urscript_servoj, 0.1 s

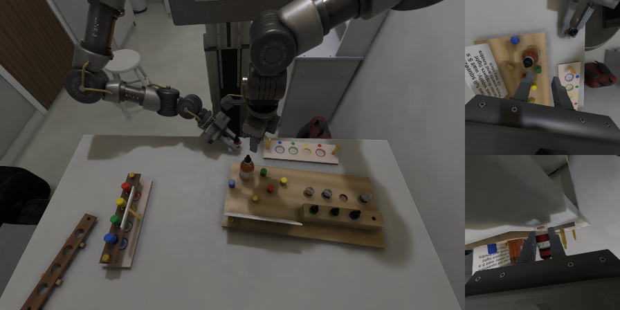R joints 32 35 -100 112 20 -31 36, 364 -17 25, 47 70 -53, -83 56 0, 23. L joints 98 2 -116 100 -63 4 -116, 464 32 169, 0 0 -100, -84 55 0, 36. Torso joints 788. Base. Camera 819 -66 666, -54 4 -84, 10 100 -1
servoj([0.5511, 0.6156, -1.7475, 1.9619, 0.3490, -0.5369, 0.6209]) # right
rq_move(202) # right
servoj([1.7174, 0.0331, -2.0202, 1.7458, -1.1065, 0.0736, -2.0265]) # left
rq_move(171) # left
set_torso([0.788])
set_base([0.000, 0.000, 0.0000])

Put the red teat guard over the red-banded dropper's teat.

rq_move(254) # right
servoj([1.6979, 0.0645, -2.0713, 1.5856, -1.0762, 0.1218, -2.2033]) # left
set_base([0.000, 0.000, -0.0004])
